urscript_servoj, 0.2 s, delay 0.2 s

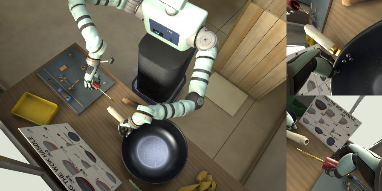R joints 124 67 -100 110 -124 63 -108, 600 -116 170, 2 23 -97, 100 -8 0, 26, tips 12 19 104, 18 57 105, 3 58 105. L joints 76 36 -31 75 86 -91 -32, 701 139 82, 46 28 -84, -11 96 26, 0, tips 13 -34 103, 18 -43 105, 3 -43 103. Torso joints 130. Base. Camera 905 305 1070, -39 -20 -90, -55 83 6
servoj([2.1597, 1.1608, -1.7451, 1.9134, -2.1727, 1.0987, -1.8912]) # right
rq_move(173) # right
set_thumb([0.012, 0.019, 0.104]) # right
set_index([0.018, 0.057, 0.105]) # right
set_middle([0.003, 0.058, 0.105]) # right
servoj([1.3233, 0.6357, -0.5469, 1.3048, 1.4990, -1.5955, -0.5498]) # left
rq_move(255) # left
set_thumb([0.013, -0.034, 0.103]) # left
set_index([0.018, -0.043, 0.105]) # left
set_middle([0.003, -0.043, 0.103]) # left
set_torso([0.130])
set_base([0.000, 0.000, 0.0000])

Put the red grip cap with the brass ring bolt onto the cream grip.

servoj([2.1743, 1.1150, -1.7455, 1.7471, -2.0796, 1.1129, -2.0462]) # right
rq_move(218) # right
set_thumb([0.015, 0.040, 0.099]) # right
set_index([0.018, 0.043, 0.101]) # right
set_middle([0.004, 0.052, 0.103]) # right
servoj([1.3226, 0.6371, -0.5463, 1.3101, 1.4985, -1.5957, -0.5463]) # left
rq_move(254) # left
set_thumb([0.020, -0.075, 0.072]) # left
set_index([0.015, -0.017, 0.087]) # left
set_middle([0.005, -0.022, 0.086]) # left
set_base([0.000, 0.000, -0.0001])
